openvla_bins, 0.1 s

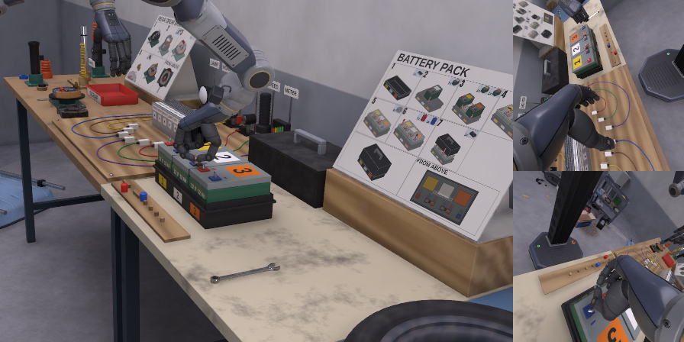R -126 -17 1264, -5 94 32, -91 -18 37, 0, tips 17 35 106, 19 56 108, 6 44 64, -10 41 57, -22 41 52. L -408 -288 1642, -24 84 48, -68 -50 54, 85, tips 15 3 124, 21 -97 125, 4 -97 125, -12 -98 122, -27 -94 107. Base. Camera 534, 6 -94 -32

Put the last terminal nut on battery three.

129 126 133 129 99 119 0 128 128 128 128 128 128 128 128 128 128 128 128 128 128 128 128 128 128 128 128 128 226 128 128 128 128 128 128 128 128 128 128 128 128 128 128 128 128 128 128
